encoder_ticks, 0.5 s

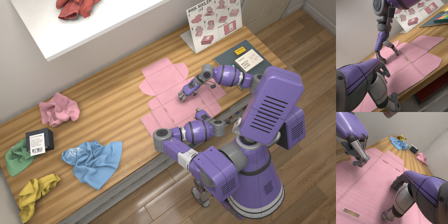R joints 78 35 -62 85 86 -63 -46, 516 -70 838, 0 0 -100, 14 99 0, 69, tips 15 5 125, 21 89 126, 4 90 125, -12 90 122. L joints 86 16 -106 128 11 -106 107, 353 -38 843, 14 -1 -99, -99 4 -14, 31, tips 16 -15 107, 16 -79 108, 6 -44 74, -10 -40 66. Torso joints 433. Base. Camera 31 455 2212, 32 -24 -92, -57 -82 2
2938,2450,1337,3019,3024,1331,1526,69,15,5,125,21,89,126,4,90,125,-12,90,122,3030,2232,847,3505,2170,840,3264,31,16,-15,107,16,-79,108,6,-44,74,-10,-40,66,433,0,0,2048

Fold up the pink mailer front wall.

2927,2440,1335,2996,3022,1342,1505,55,16,14,124,21,84,126,4,87,125,-12,90,122,3031,2233,849,3503,2173,843,3262,31,17,-15,107,16,-79,108,6,-44,75,-10,-40,66,432,0,0,2048
